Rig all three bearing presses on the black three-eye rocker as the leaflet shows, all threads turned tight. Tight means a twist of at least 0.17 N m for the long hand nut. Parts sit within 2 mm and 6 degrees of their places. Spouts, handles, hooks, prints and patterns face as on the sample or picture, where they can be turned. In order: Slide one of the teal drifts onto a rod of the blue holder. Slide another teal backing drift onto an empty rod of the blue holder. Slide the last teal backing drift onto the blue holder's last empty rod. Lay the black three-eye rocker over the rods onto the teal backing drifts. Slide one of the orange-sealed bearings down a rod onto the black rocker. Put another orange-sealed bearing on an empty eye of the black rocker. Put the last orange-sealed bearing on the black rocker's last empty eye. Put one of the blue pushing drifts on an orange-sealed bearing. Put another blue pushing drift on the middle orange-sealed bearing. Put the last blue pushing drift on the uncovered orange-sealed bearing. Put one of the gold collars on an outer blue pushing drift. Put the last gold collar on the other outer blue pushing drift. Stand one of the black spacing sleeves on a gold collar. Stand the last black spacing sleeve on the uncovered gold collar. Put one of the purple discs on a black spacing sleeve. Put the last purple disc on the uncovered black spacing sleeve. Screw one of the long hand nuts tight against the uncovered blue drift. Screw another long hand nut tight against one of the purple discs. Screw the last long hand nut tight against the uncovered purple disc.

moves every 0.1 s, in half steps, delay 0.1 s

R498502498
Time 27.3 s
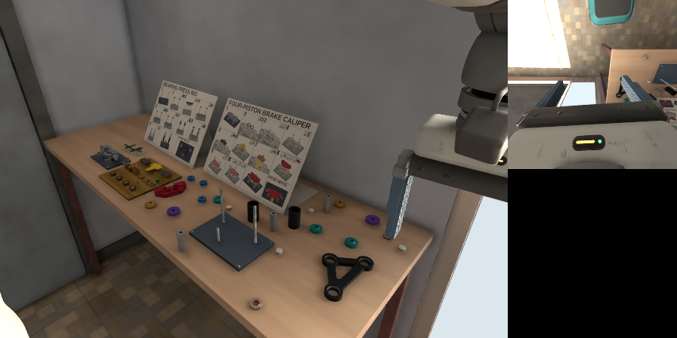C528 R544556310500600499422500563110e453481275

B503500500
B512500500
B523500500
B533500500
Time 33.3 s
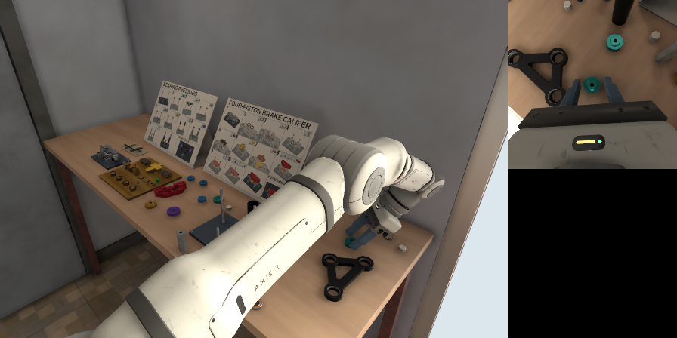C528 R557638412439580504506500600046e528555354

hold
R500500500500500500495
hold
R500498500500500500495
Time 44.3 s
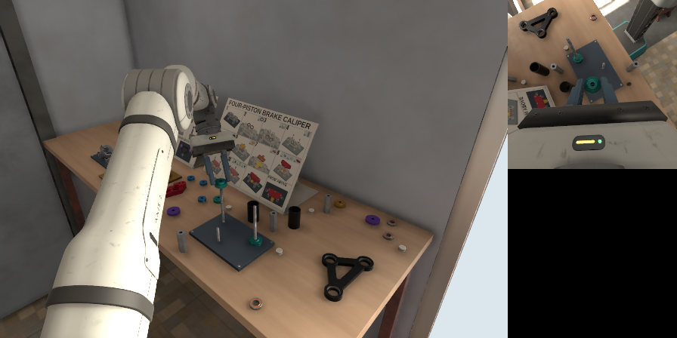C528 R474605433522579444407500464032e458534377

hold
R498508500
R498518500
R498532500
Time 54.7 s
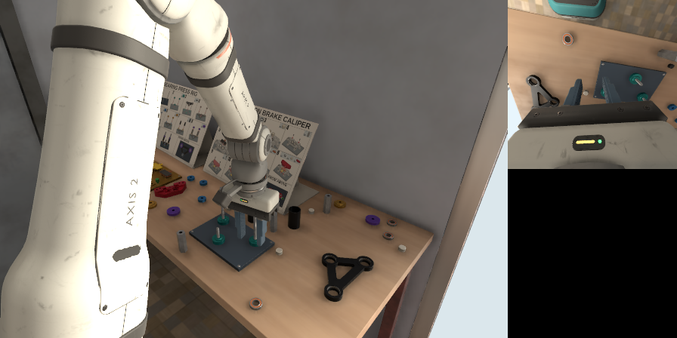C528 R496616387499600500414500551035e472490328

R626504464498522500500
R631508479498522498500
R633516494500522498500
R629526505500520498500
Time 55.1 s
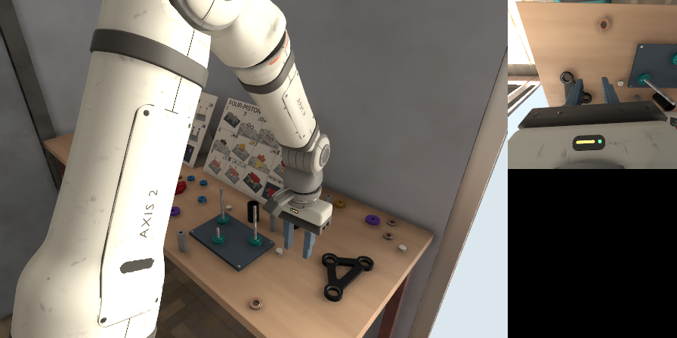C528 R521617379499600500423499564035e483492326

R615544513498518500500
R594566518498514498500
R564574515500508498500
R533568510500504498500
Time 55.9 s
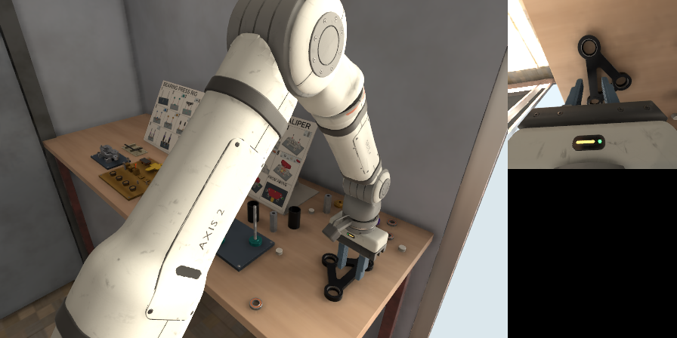C528 R549635382500600499433500574035e504508338

hold
R500512500
R500526500
R500530500
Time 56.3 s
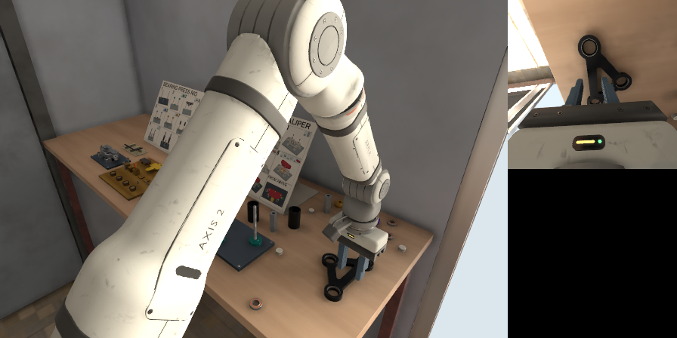C528 R549635382500600499433500574035e504508338

R500524500500500500465
R500512500
hold
hold
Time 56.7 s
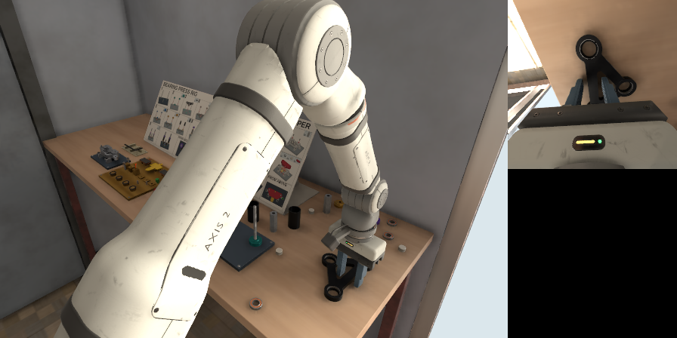C528 R549640382500600499433500574035e506511340

hold
hold
R498496500
R498480500
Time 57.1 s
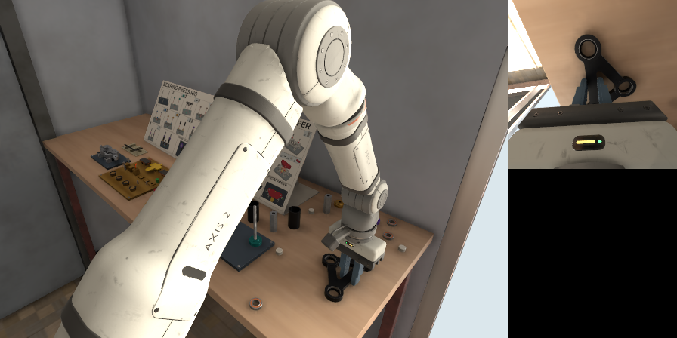C528 R549640382500600499433500574018e506511340

R500456500500498500500
R498420502
R493392503500494500500
R484378510500488500500
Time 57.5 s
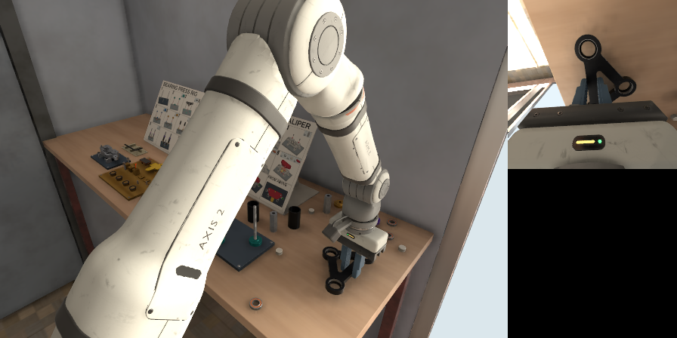C528 R549632382500600499432500574018e503507337

R473378516500482500500
R455390529500468502500
R437406540500454500500
R418434553500440500500
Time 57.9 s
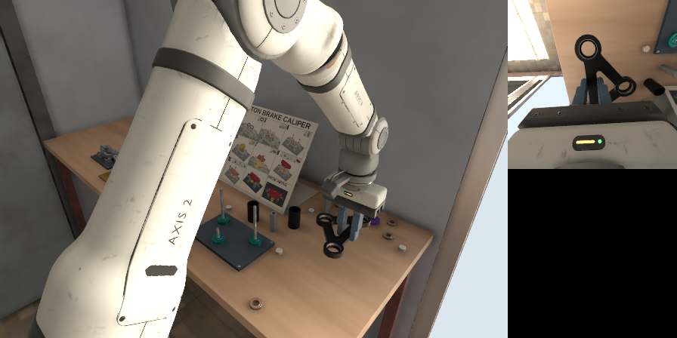C528 R543608385500600499423500564018e492497329

R405458561500430500500
R395476568500424502500
R393486569500422502500
R393492569502420500500
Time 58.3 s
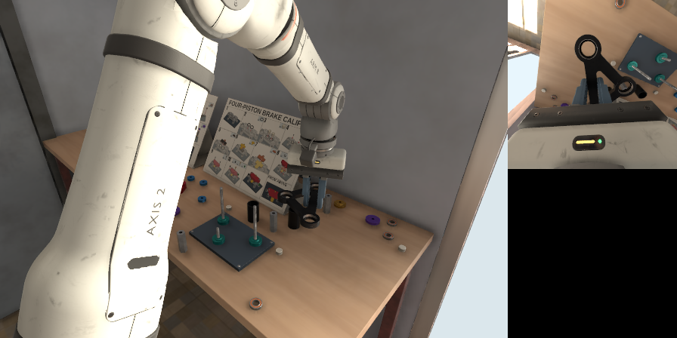C528 R525598397500600499402500521018e481493330

R393498569502420500500
R391504567500422500500
R393510567500424502500
R405520561500430502500
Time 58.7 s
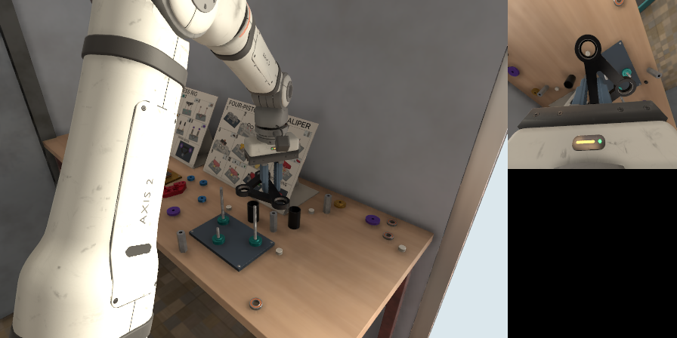C528 R503597411501600499406500466018e473494336

R421530550500442502500
R448538532502462500500
R475538518502480500500
R493522505
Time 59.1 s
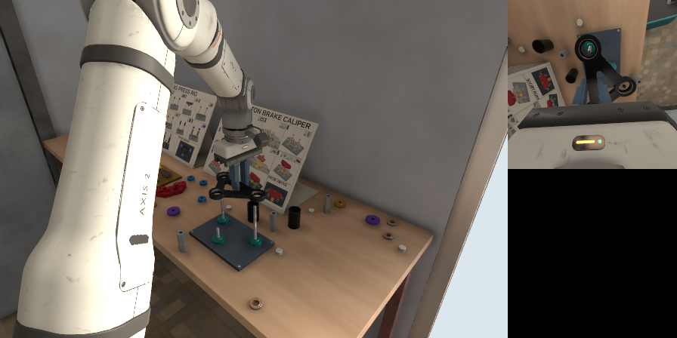C528 R486603422500600499428500431018e468498344

R498508500
hold
hold
R500512500
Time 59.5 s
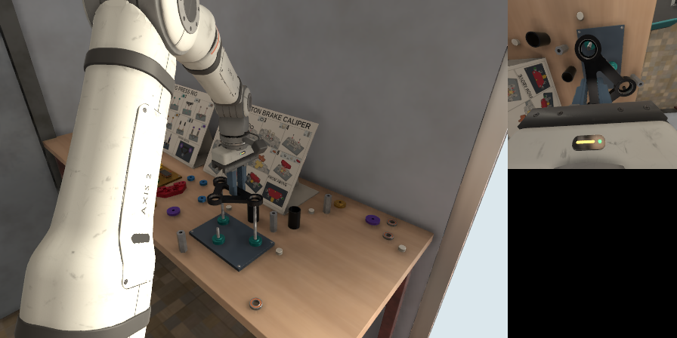C528 R485606422500600500430500428018e468499345

R500530500
R500556500
R500574500
R500586500
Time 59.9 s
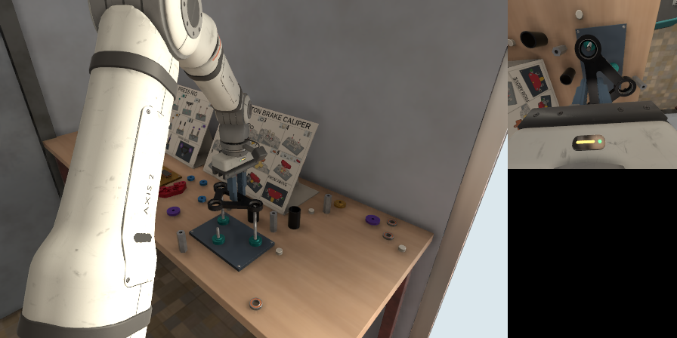C528 R485612423500600500430500429018e468501348

R500586500
R500574498
R500558498
R500538500
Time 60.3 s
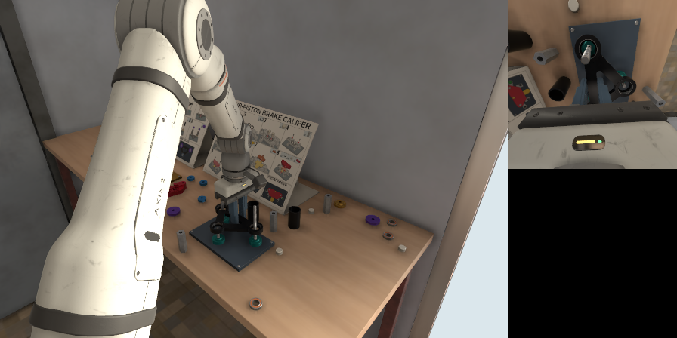C528 R485630423500600499430500429018e470508356

R498522500
hold
R500500500
hold
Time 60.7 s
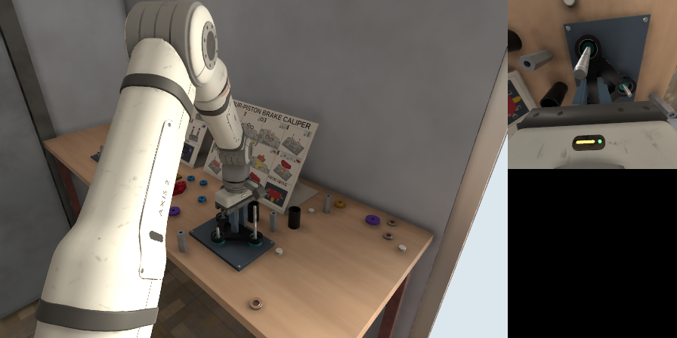C528 R485635423500600500430500429018e470511359

hold
R500500498500500500510
hold
hold
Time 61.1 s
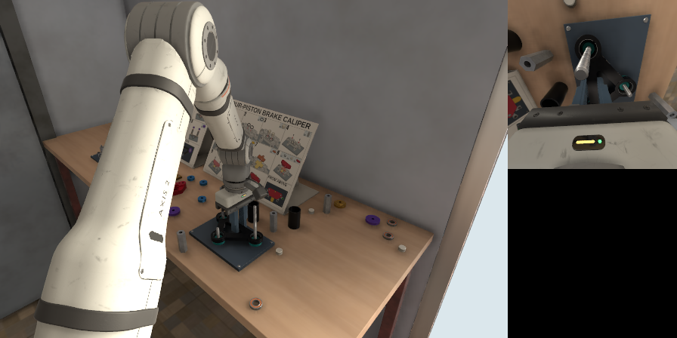C528 R485635423500600500430500429018e471511359

hold
R500496500
R500480500
R508460501498496500506
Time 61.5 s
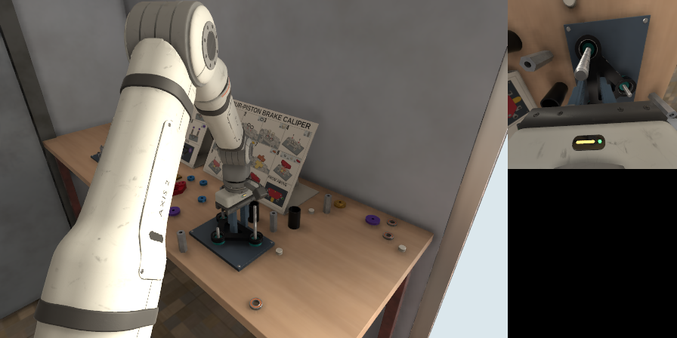C528 R485635423500600500430500429028e471511359

R535446508497486495500
R566442515493476493500
R596452518492470488500
R616462520490466486500
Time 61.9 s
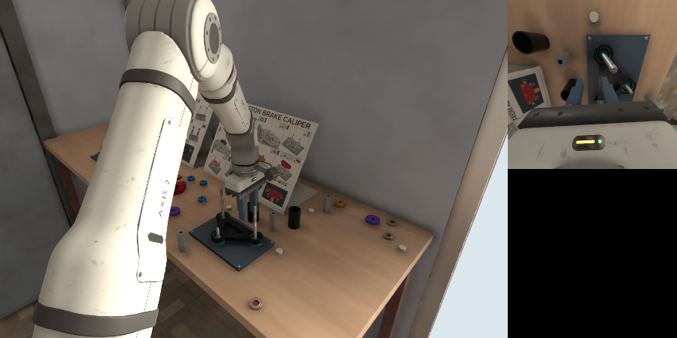C528 R492626424503600497437500423034e472509356

R626474513490466484500
R629482507491470482506
R628490501491474480500
R628496497491476480500
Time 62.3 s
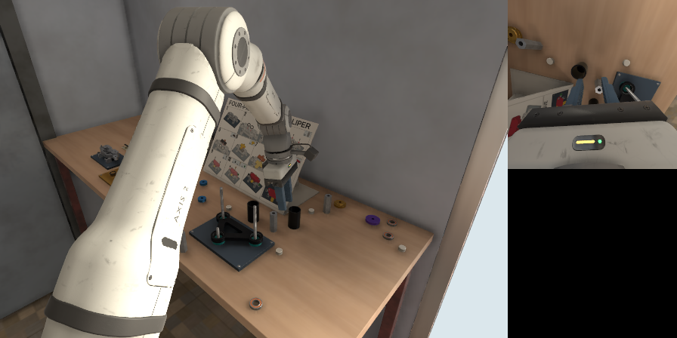C528 R520619427516598492458499409038e481513357

R629504491491478480500
R630510487493480479500
R626516485494480477500
R625522482494478475500
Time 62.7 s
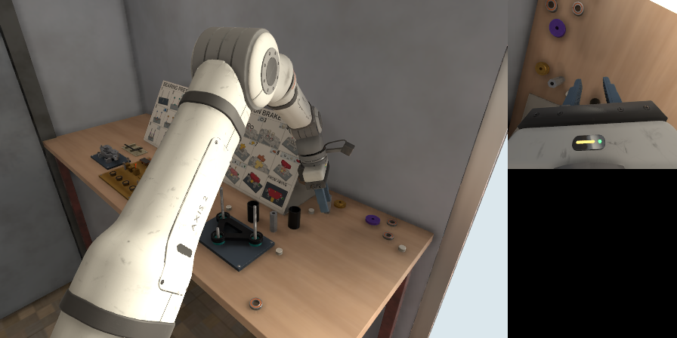C528 R546620425530595490472499404040e490519359

R623528482496476473500
R621536480497474471500
R615540479499474471500
R605542481498474473500
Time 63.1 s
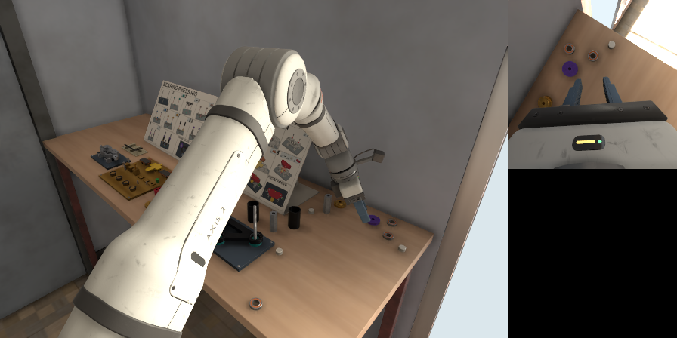C528 R571626421549587493489499401040e499525359

R578536485499480480500
R548526492500486486500
R521514495501492492500
hold
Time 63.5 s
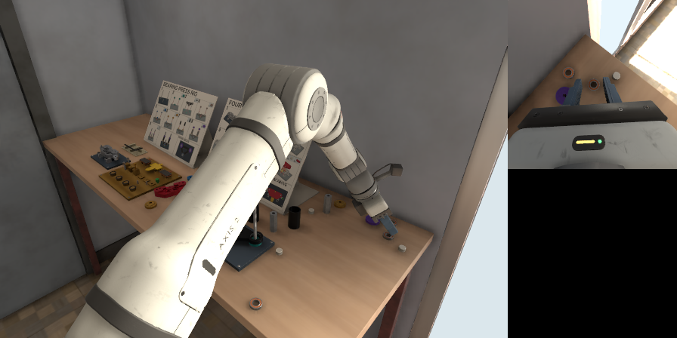C528 R586633419560580500501499400040e506530359

R500500500
hold
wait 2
R500512500
R500524498
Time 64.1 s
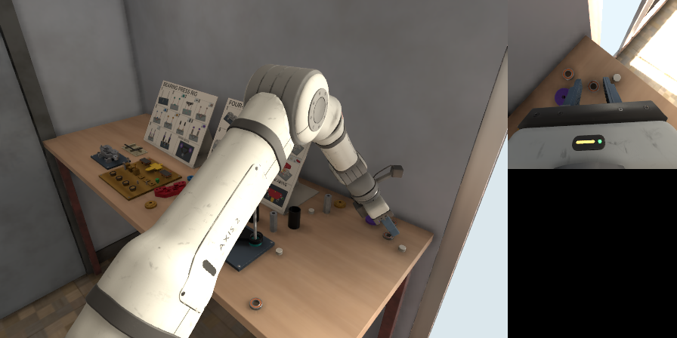C528 R586633419560580500502499400040e507531359

R500530498
R500522498
R500512500
hold
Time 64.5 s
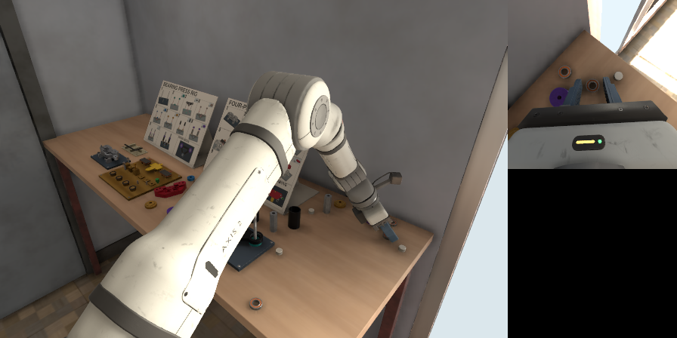C528 R586638418560580500502499400040e508533360

hold
R500498500500500500460
hold
hold
hold
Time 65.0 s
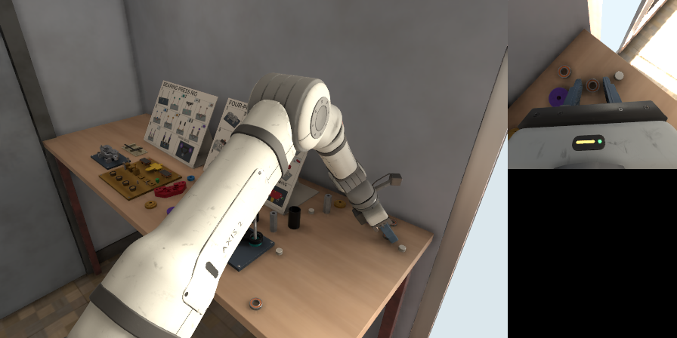C528 R587638418560580500502499400035e508534360

hold
hold
R500498500
R498482500
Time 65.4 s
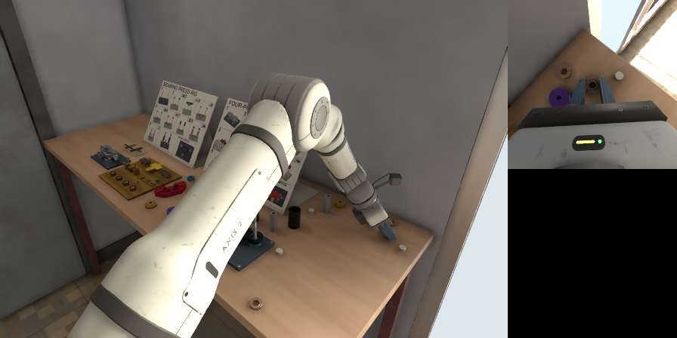C528 R587638418560580500502499400025e508534360

R494462499
R474442498
R448436495
R420440495
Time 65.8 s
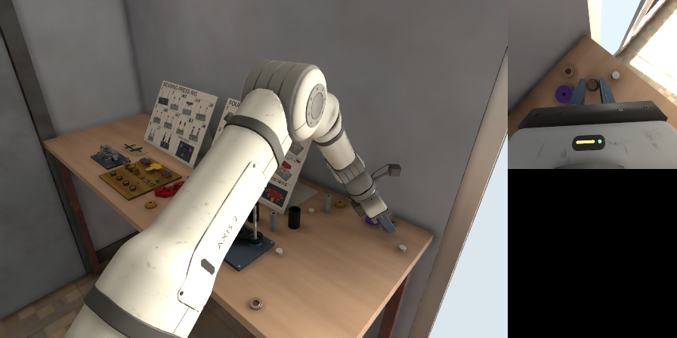C528 R583630418560580501502499400025e505529358

R400452491500502500500
R388462491
R384468491
R384466491
